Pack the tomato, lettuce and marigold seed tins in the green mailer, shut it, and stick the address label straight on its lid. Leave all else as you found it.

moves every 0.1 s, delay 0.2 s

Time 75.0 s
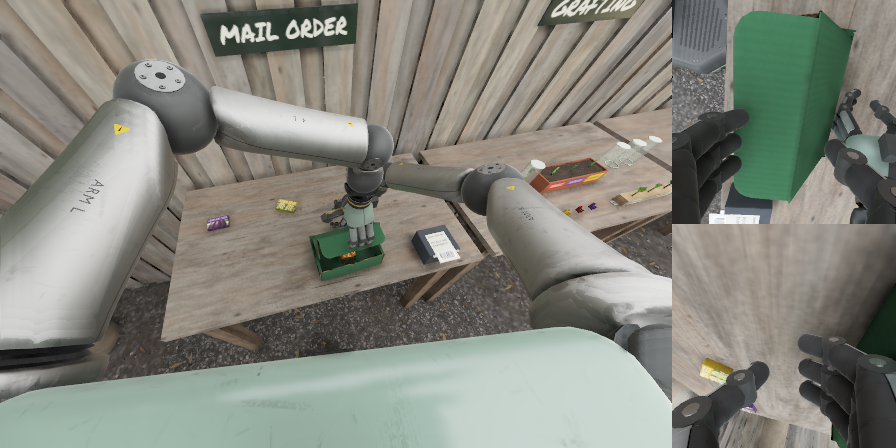C555 R505681383445583504533526409024t500478645i523521646m500520647r477520647e577577325 L518637342497600507466492594069t500544645i523463647m500457646r477456646e454535316 E494555

L499502498i500500501m500501500r500501500
R500499498 L498507498500501499500t500499500i500501500m500501500r500501500
R501499498500501500500 L498514497500502500500t500495499i500502500m500503500r500503500
R501499498500502500500 L499521495500502500500t500499500i500500499m500501500r500501500
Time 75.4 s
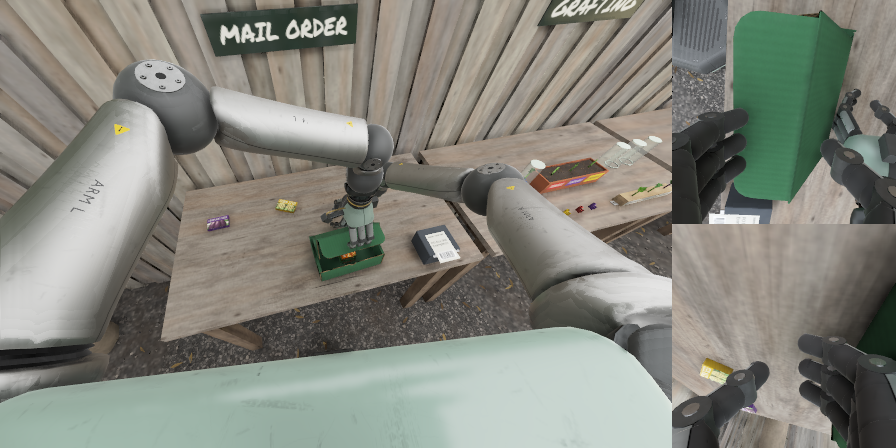C555 R505681383445583504533526409024t500478645i523521646m500520647r477520647e577577325 L518637342497600507466492594063t500541645i523462647m500460646r477460647e454535316 E494555

R501499498 L501525494500502500500i500499500m500501500r500501500
R501499498500501500500 L500525494501501500500r500501500
R501499498500501500500 L499525496502500500500
R500499498500501499500 L498525499503500501500
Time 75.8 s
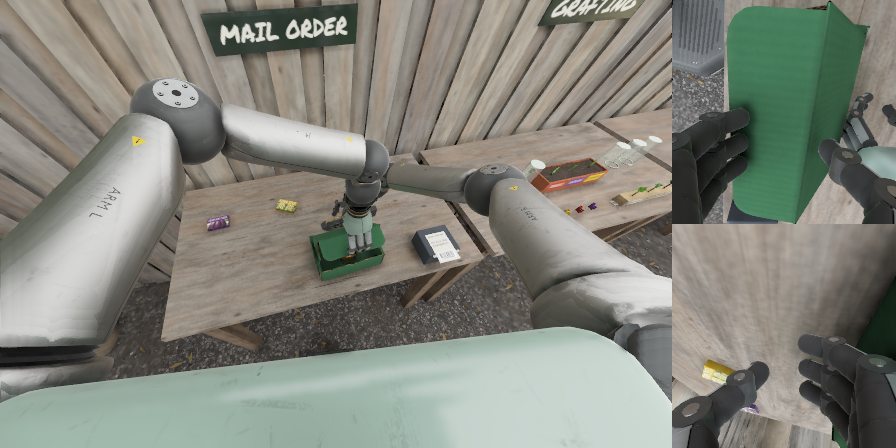C555 R506681383445583505531526409024t500478645i523521646m500520647r477520647e579577324 L518646340498600507469493595059t500539645i523463646m500462646r477461647e455541317 E494555

R500499498500501499500 L497522505
Ri500499500 L496519509502500500500
L495516510
Rm500502500 L495514509501500500500i500502500
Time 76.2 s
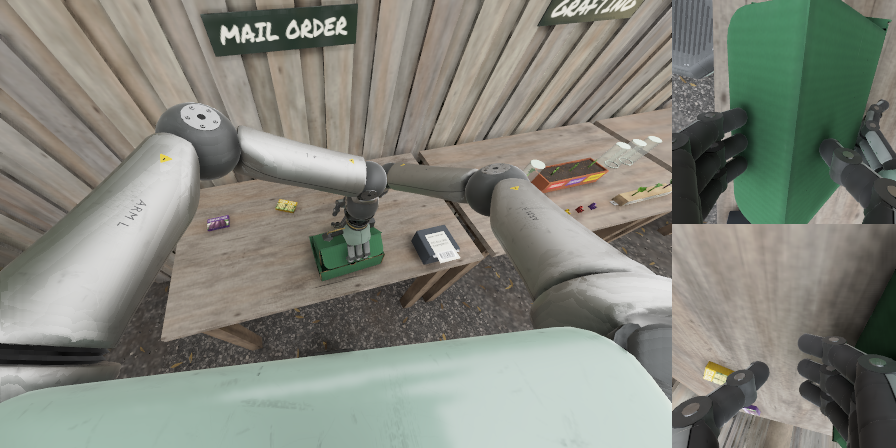C555 R506681383446584506530526408023t500478645i523521646m500519647r477520647e579577324 L518657341496599510469490595061t500540645i523461647m500461647r477461647e458547317 E494555

L497514506503500501500r500503500
Rm500503500 L499514500505500501500t500497500r500502500
L500513496505500501500t500494500i500503500m500503500r500503500
L500513494504500501500t500495500m500504500r500504500e504516499
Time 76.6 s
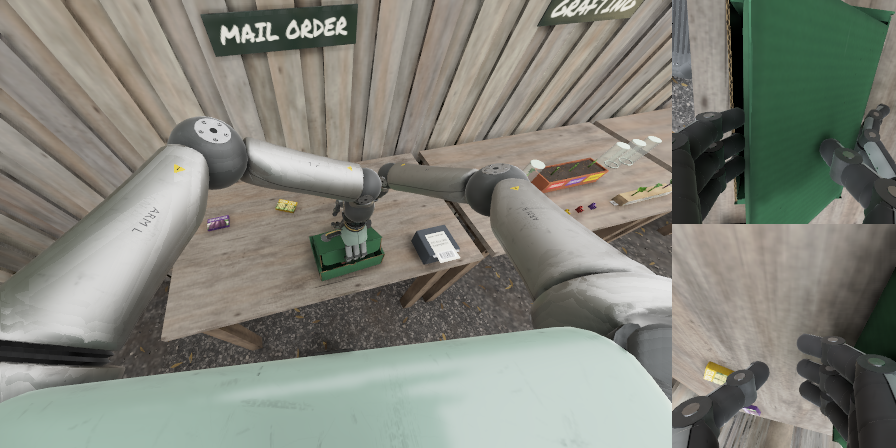C555 R506681383446584506530526408023t500478645i523520646m500519647r477520647e579577324 L516663344496599512469487594062t500540645i523460647m500460647r477460647e459552317 E494555

Rm500504500 L501512492500500500500i500504500e500516499
L502509491495500498500i500504499e498513500
L502506490490500497500
L502505489486500495500t500493499
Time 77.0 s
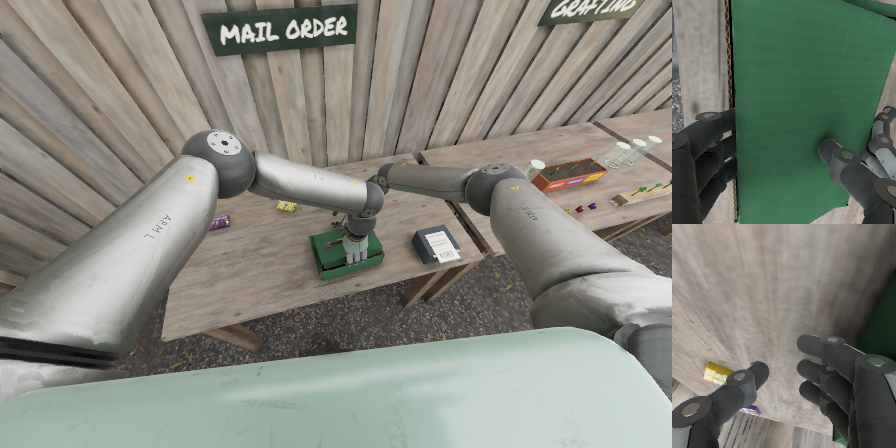C555 R506681383446584506530526408023t500478645i523520646m500519646r477520647e579577325 L517668342494598518469481593061t500539645i523460647m500460647r477460647e460556316 E494555

Rm500503500 L502506489484500495500t500492500i500502500m500502500r500502500
L502506490484501495500t500496500i500499500m500499500r500499500
Rm500501500 L502505492486501495500t500505500i500493500m500493500r500493500
L501504493490500496500t500508500i500492500m500492500r500492500
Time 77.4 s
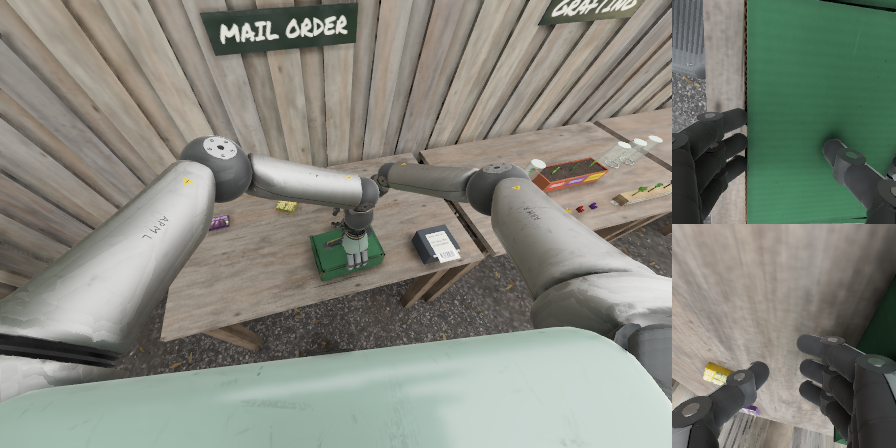C555 R506681383446584506530525408025t500478645i523520646m500521646r477520647e580577324 L518670339499600503469497595061t500541645i523462646m500462647r477462647e458559316 E494555

L501507493493500497500t500508500
Rm500500501 L501508494t500506501
L500509495495501499500t500505501
hold
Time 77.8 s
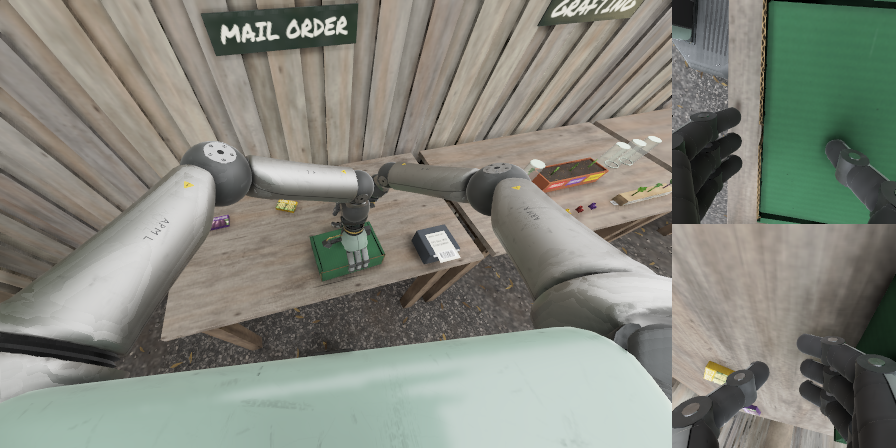C555 R506681384446584506530526408025t500478645i523520646m500521646r477520647e580577325 L519670338504600491469510595072t500545644i523455647m500455647r477455647e457561317 E494555

Rm500499500 Lt500504502
hold
Lt500504502
L500509497
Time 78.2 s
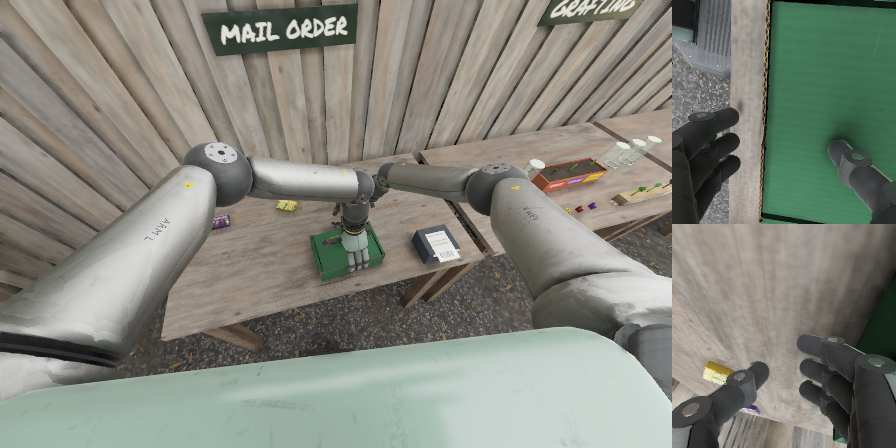C555 R506681384446584506530526408025t500478645i523520646m500521647r477520647e579577325 L519670338503600491469510595075t500547644i523455646m500454647r477455647e458561317 E494555

Lt500504502
R500500501m500500499
Lt500505502
R500500501
Lt500505501
hold
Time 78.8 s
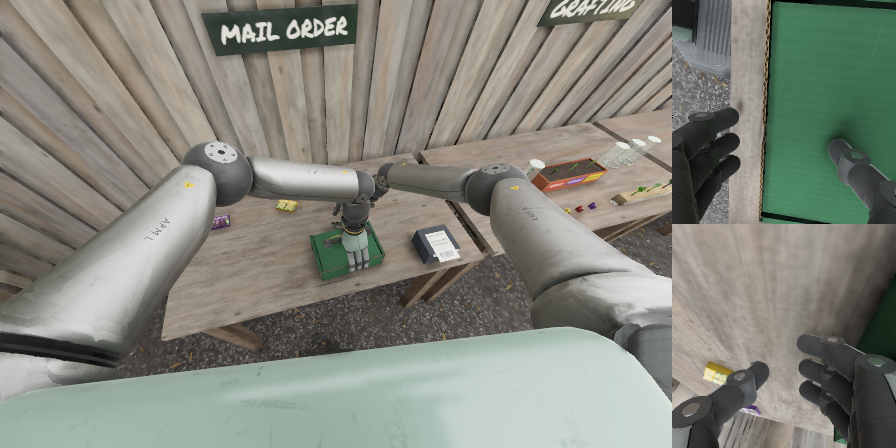C555 R506681384446584506530526408024t500478645i523520646m500520646r477520647e579577326 L519670338503600491469509595075t500547645i523455646m500454647r477455647e458561317 E494555

R501499501 L500509497
R506496504499503501500 L500506497496501499500
R513492509497507501500 L500501497497501499500
R523486516494511501500 L499493500499500500500
R531481520491515502500 L498484504501500500500
R539478517490518502500 L495480511504501501500t500499499
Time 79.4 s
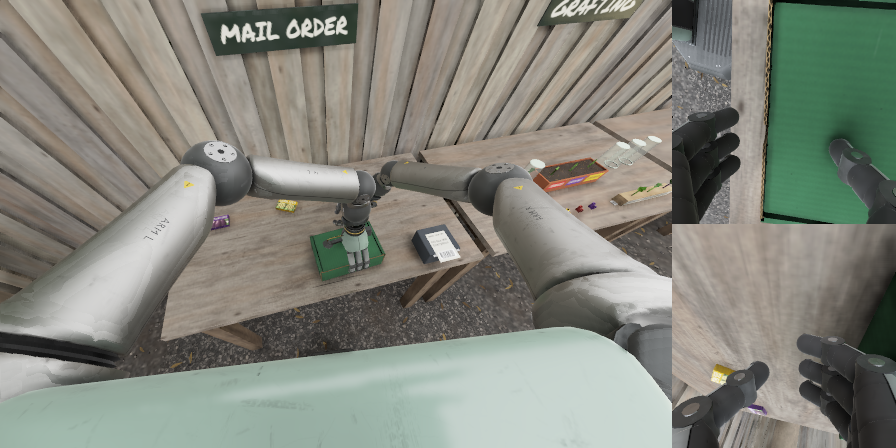C555 R509679386446584507525524406024t500478645i523520646m500520646r477520647e581577325 L519669337503600491469509595077t500549646i523455646m500454647r477455647e457560317 E494555

R543477512490518502500 L492482518505500501500t500497499
R546477508490519502500 L491485523505500501500
R547479504490519502500 L491488527506500502500t500498499
R544483496489519502500 L490488530506500502500
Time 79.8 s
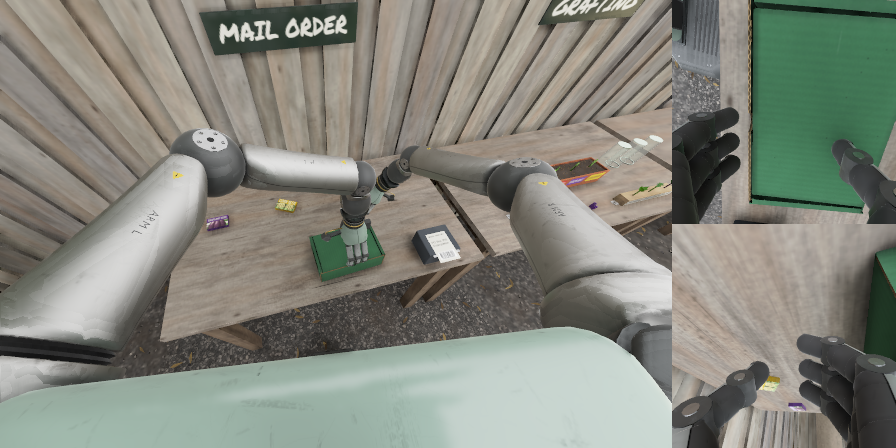C555 R525670393445583509500511401024t500478645i523520646m500520646r477520647e589573323 L517663342501600497469503595078t500550646i523455646m500454647r477455647e456555317 E494555

R540485486489519502500 L490488530506500502500
R534490472489519502500 L489489529506500502500
R529493461489519502500 L489488528507500502500
R526495453489519502500e543498466 L490488527506500502500
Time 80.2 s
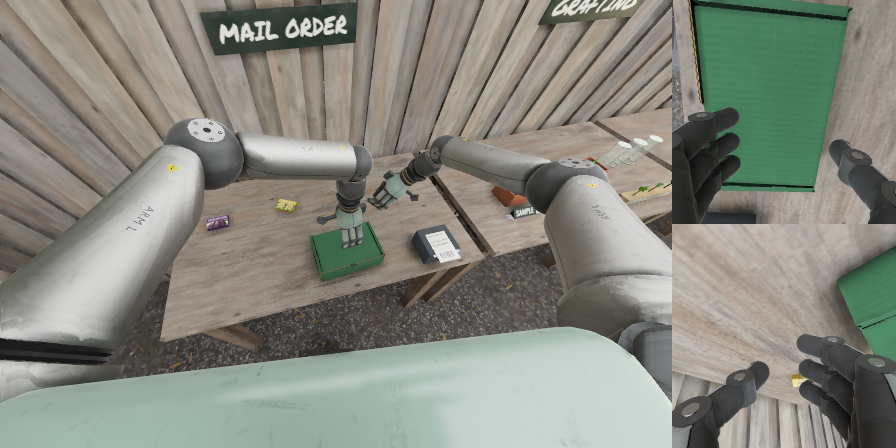C555 R545663393446583512471494405024t500478645i523520646m500520646r477520647e604569317 L513658355498600505469495595076t500548645i523455646m500454647r477455647e456551316 E494555

R524496452490518502500e539496464 L491489524505500501500
R524497452490519503500e536496462 L493492519505500501500
R524497452489519503500 L494495512504500501500
R524496452489519503500 L497497506
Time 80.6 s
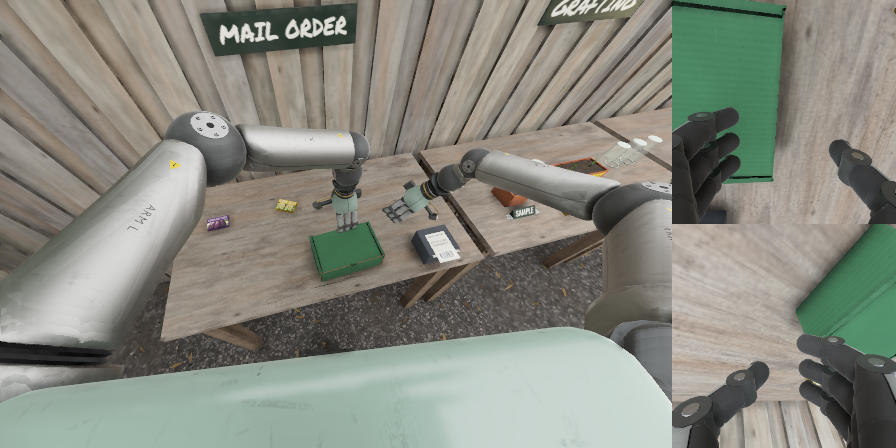C555 R557661375448584515445480419024t500478645i523520646m500520646r477520647e624568302 L509654368496599513469486594076t500548645i523455646m500454647r477455647e458549317 E494555

R524497453489518503500
R526498455490519505500
R527500459491520508500
R530503466491522514500
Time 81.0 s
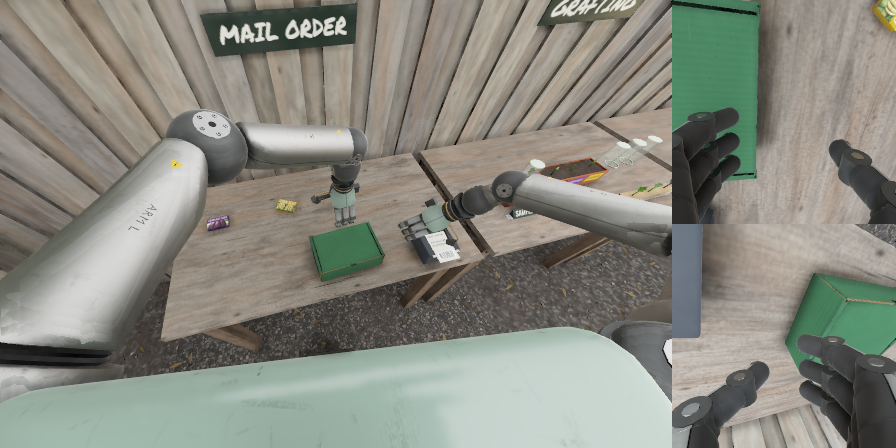C555 R568660354449584516425466443024t500478645i523520646m500520646r477520647e638565283 L508653372495598517469483594076t500548645i523455646m500454647r477455647e459549317 E494555

R534506472493524519500
R536508476495525522500
R536509478496525523500
R537510479496526524500
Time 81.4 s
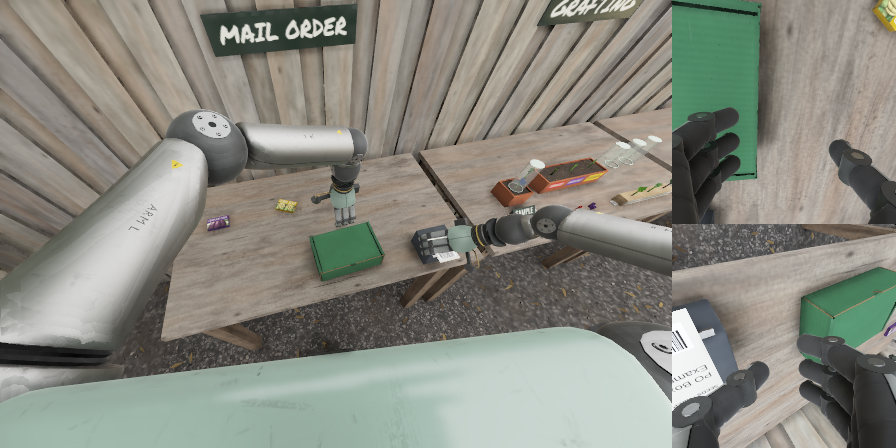C555 R582661340440576525420445476024t500478645i523520646m500520646r477520647e646558265 L508653372495598517469483594076t500548645i523455646m500454647r477455647e459549317 E494555

R536509479496526524500
R535509479496525523500
R533510481496525523500
R524511487497525523500
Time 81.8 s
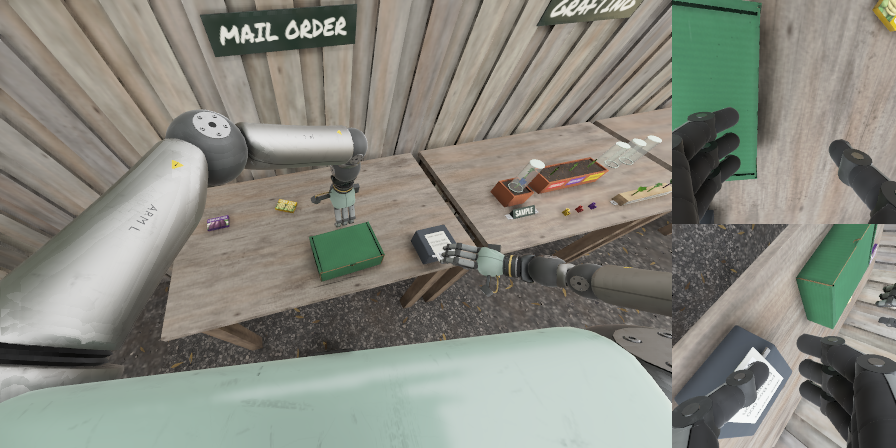C555 R597665331431556546441420509024t500478645i523520646m500520646r477520647e647556257 L507653372495598517469483594076t500548645i523455646m500454647r477455647e458549317 E494555

R515512494497523521500
R505511501498519517500e490538510
R498507506499513512500
R496503506500507507500
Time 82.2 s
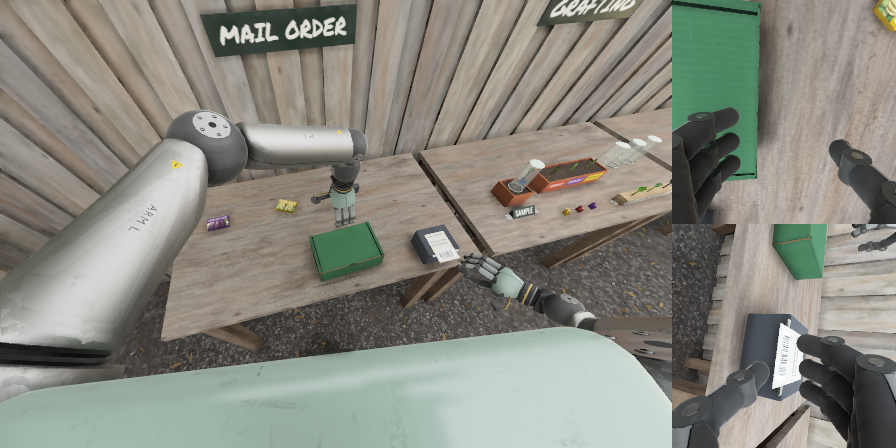C555 R609669326435540565472408528024t500478645i523520646m500520646r477520647e645568259 L507653372495598517469483594076t500548645i523455646m500454647r477455647e458549317 E494555

hold
hold
R499499499
L499499498
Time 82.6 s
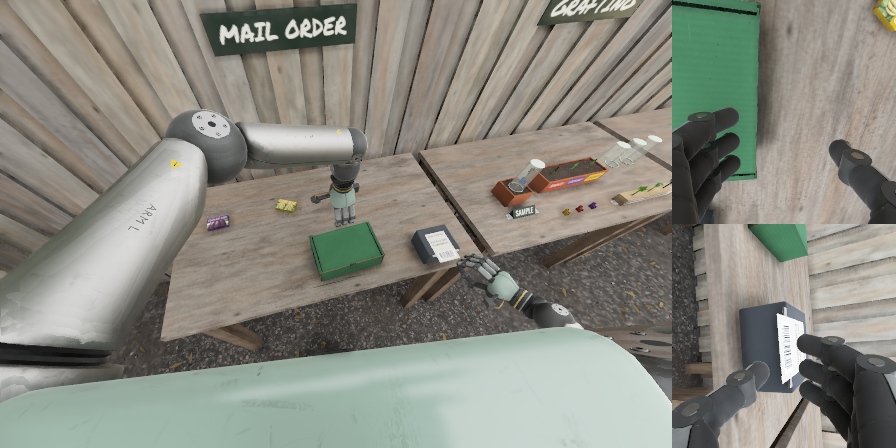C555 R610671328441531575492406533024t500478645i523520646m500520646r477520647e643575261 L507653372495598517469483594076t500548645i523455646m500454647r477455647e458549317 E494555

hold
R498499499
hold
R498498499
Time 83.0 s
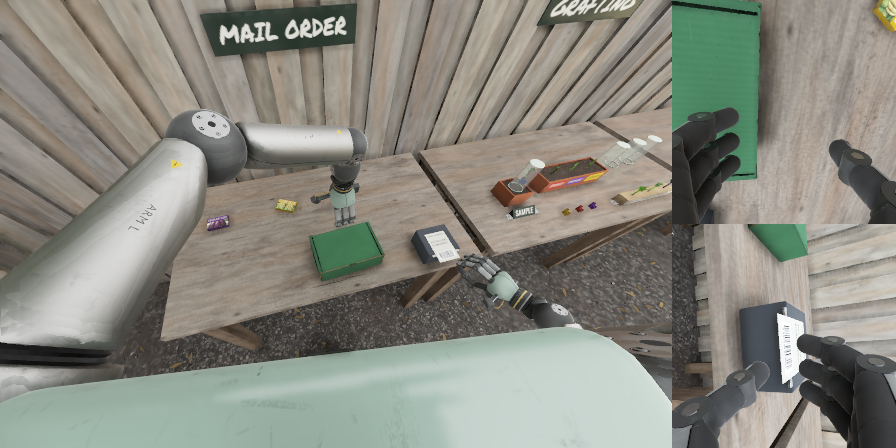C555 R609671328441531575492406533024t500478645i523520646m500520646r477520647e643575261 L507653372495598517469483594076t500548645i523455646m500454647r477455647e458549317 E494555

hold
hold
hold
R497501501
R494503504
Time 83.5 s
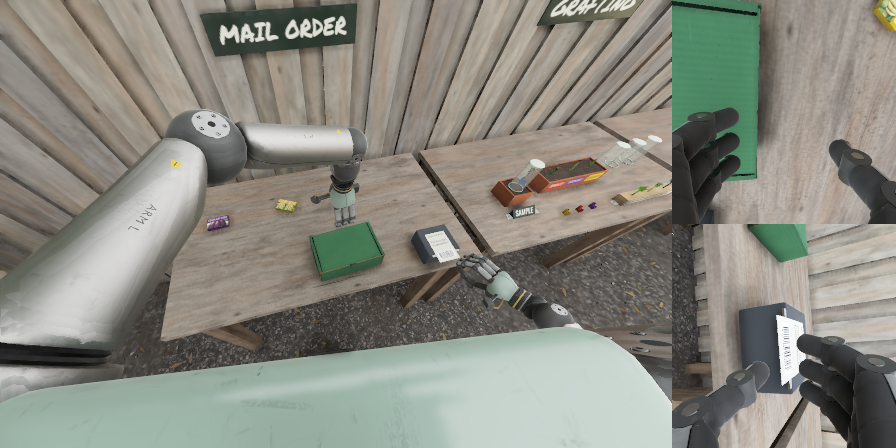C555 R609671328441531575492406533024t500478645i523520646m500520646r477520647e643575261 L507653372495598517469483594076t500548645i523455646m500454647r477455647e458549317 E494555

R490505508
R488505512
R489504513
R491502513t500501500i500499500r500498499
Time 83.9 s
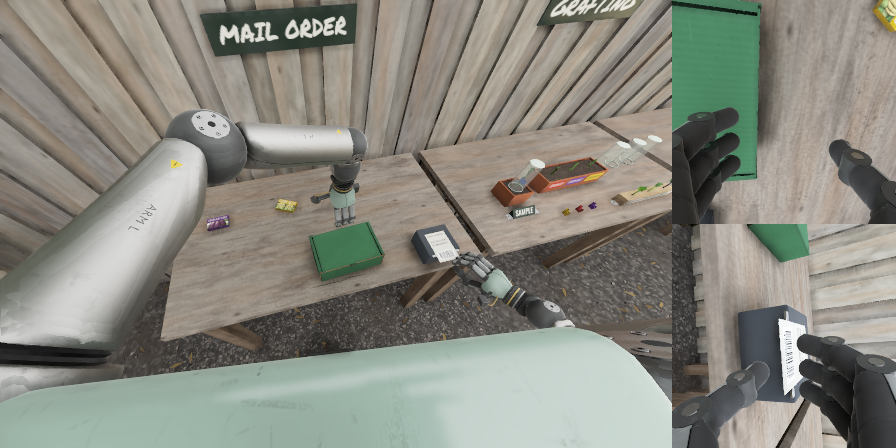C555 R606673331441531575492406533024t500478645i523520646m500520646r477520647e642577262 L507653372495598517469483594076t500548645i523455646m500454647r477455647e458549317 E494555

R494501510500501499500t500504500i500496500m500496500r500494499
R496500506r500495500
R497499502500500500500t500504500i500496500r500496500
Rt500504500i500496500m500496500r500496500
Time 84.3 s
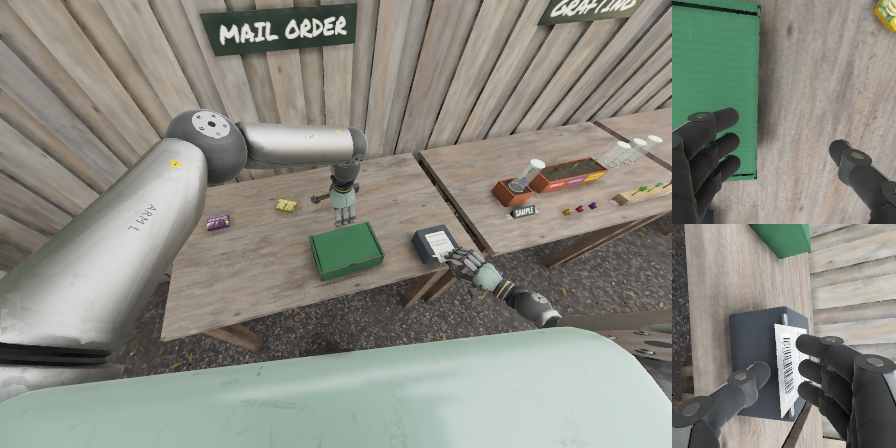C555 R603675336442532575491406533021t500480645i523518646m500519646r477517646e641579264 L507653372495598517469483594076t500548645i523455646m500454647r477455647e458549317 E494555

Rt500504500i500496500m500496500r500495500
Rt500504500i500496500
Rt500504500i500495500m500496500r500496500
Rt500504500i500495500m500496500r500495500
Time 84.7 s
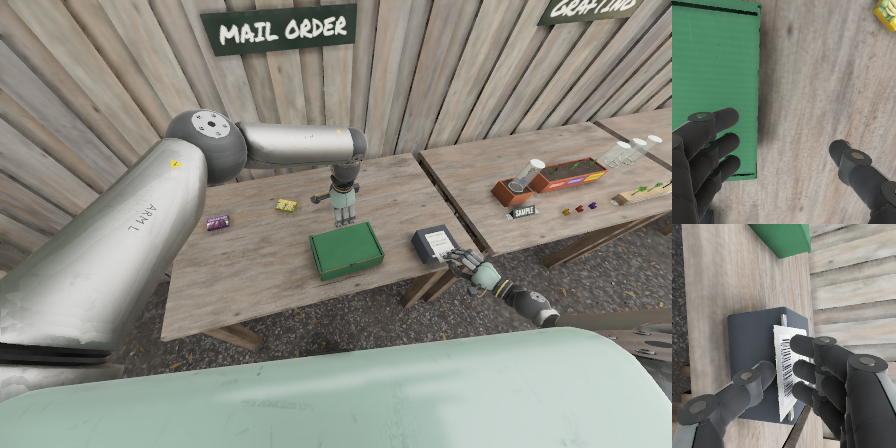C555 R603675337442532575491406533014t500484645i523514646m500515646r477513646e641579264 L507653372495598517469483594076t500548645i523455646m500454647r477455647e458549317 E494555

Rt500504500i500495500m500496500r500495500
Rt500504500i500495500m500496500r500499500
Rt500504500i500495500m500496500r500501499
R499499499t500505500m500496500
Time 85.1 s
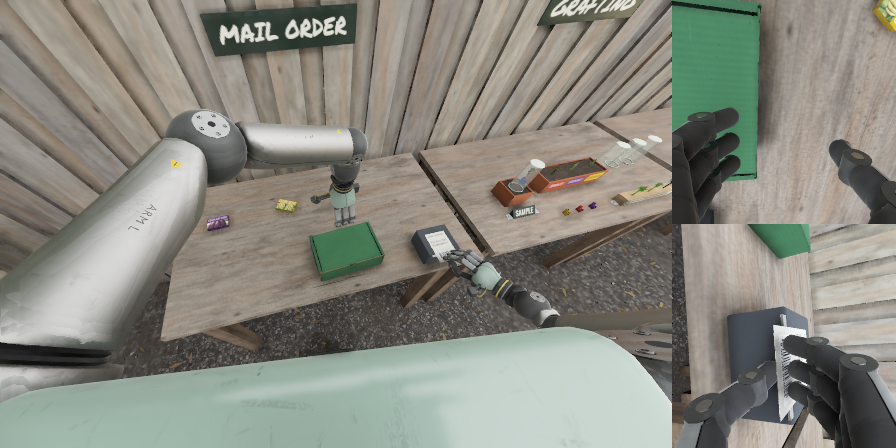C555 R603675337442531575491406533004t500488645i523508647m500510646r477509647e641579264 L507653372495598517469483594076t500548645i523455646m500454647r477455647e458549317 E494555

R499497499t500505500m500496500
R499493500t500502499i500499499m500500499r500497499
R499488500t500505497i500497498m500498499r500495499
R499482501t500508495i500494497m500496498r500494498
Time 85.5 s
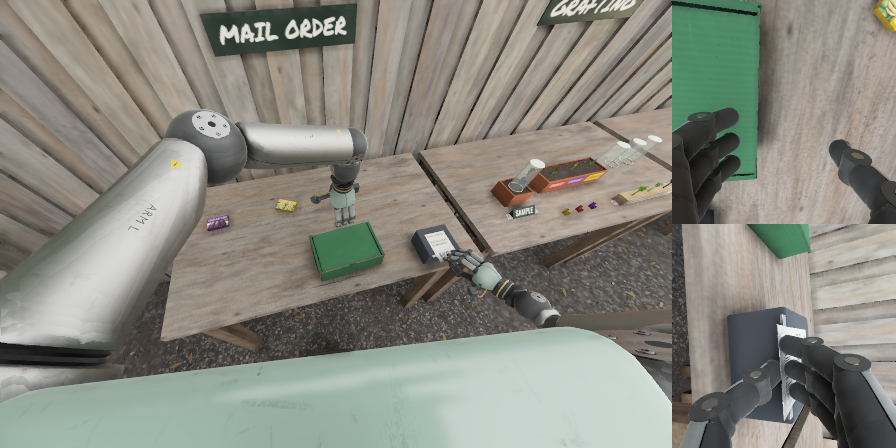C555 R603674337442532575491406533000t500491645i523506647m500508647r477510646e641579264 L507653372495598517469483594076t500548645i523455646m500454647r477455647e458549317 E494555

R499475501i500495498
R499469501i500496499m500495498r500497499
R498465502t500506498
R497462503t500505498
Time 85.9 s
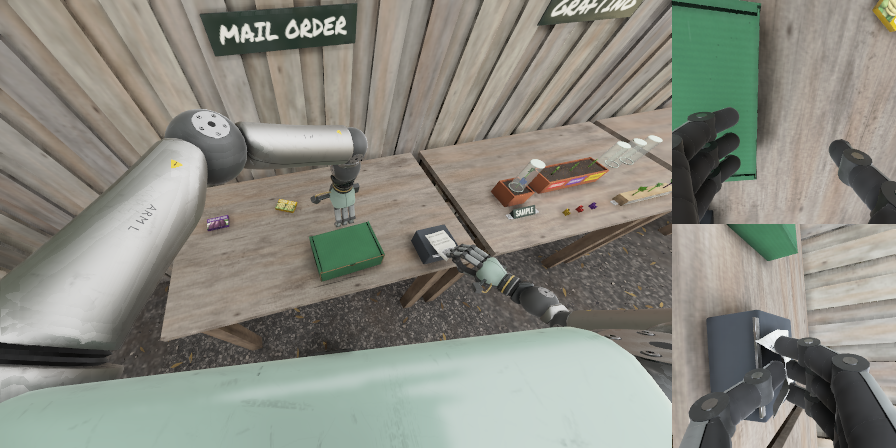C555 R603666338442532575491406533000t500493643i523501645m500507646r477505645e644572262 L507653372495598517469483594076t500548645i523455646m500454647r477455647e458549317 E494555

R492463504
R483470503501499500500m500494498r500499500
R471478502502499501500
R459489501502499501500
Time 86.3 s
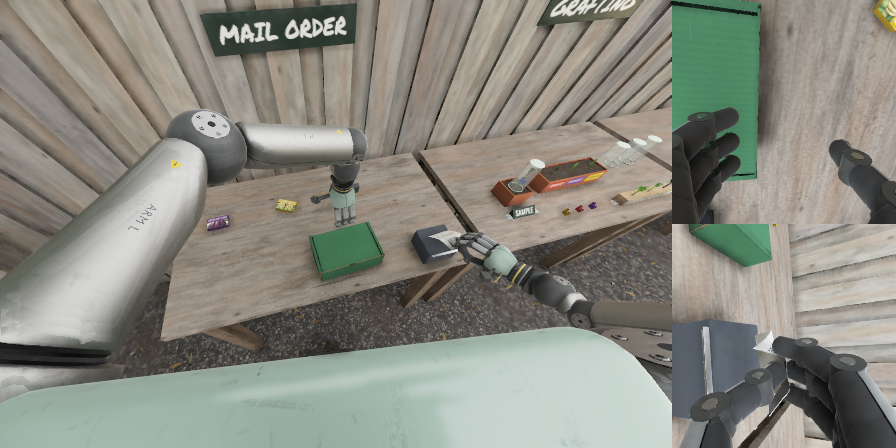C555 R600651340442532575491406533000t500493644i523500645m500508646r477504645e647559257 L507653372495598517469483594076t500548645i523455646m500454647r477455647e458549317 E494555

R450496501503499501500
R446499501503499501500
R444501500503499501500m500493497
R444502499503499501500e491526521
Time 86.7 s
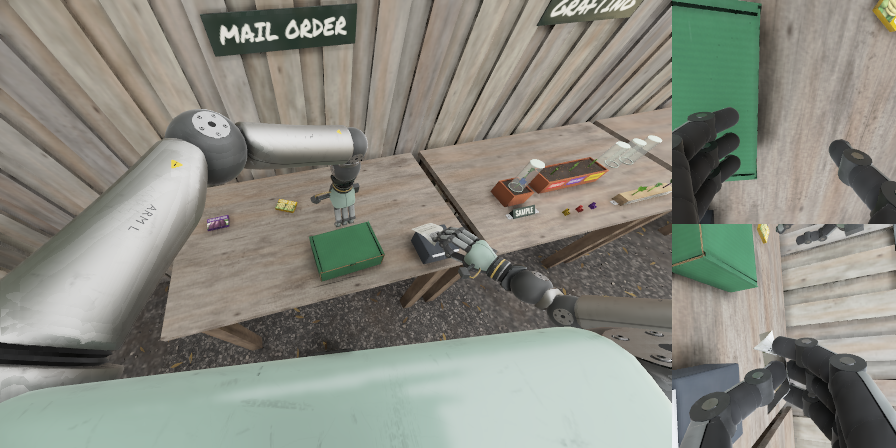C555 R582647341440528575492405529000t500493644i523500645m500508646r477503645e647559257 L507653372495598517469483594076t500548645i523455646m500454647r477455647e458549317 E494555

R444503499503499501500
R443502500503498500500
R443503500503499500500
R445503500503499501500t500505498
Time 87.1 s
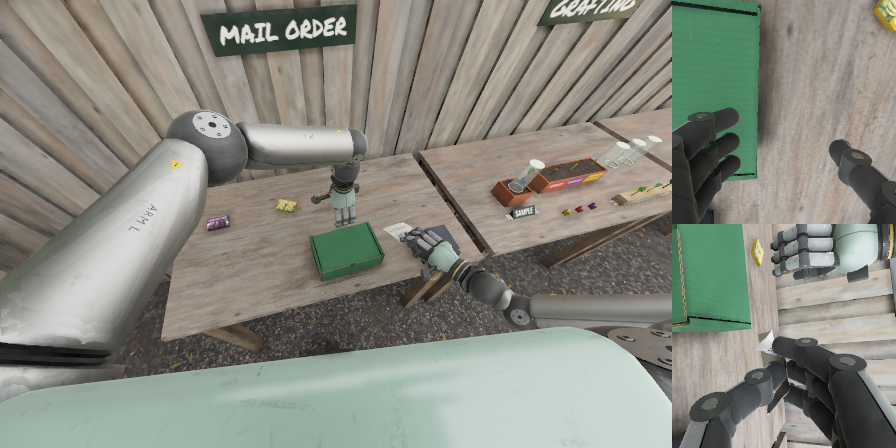C555 R557648341439524575493403525000t500493644i523500645m500507646r477503645e643570266 L507653372495598517469483594076t500548645i523455646m500454647r477455647e459549317 E494555

R445505499503499501500
R446507500e473536522
R452512499e472532521
R461516499499499500500
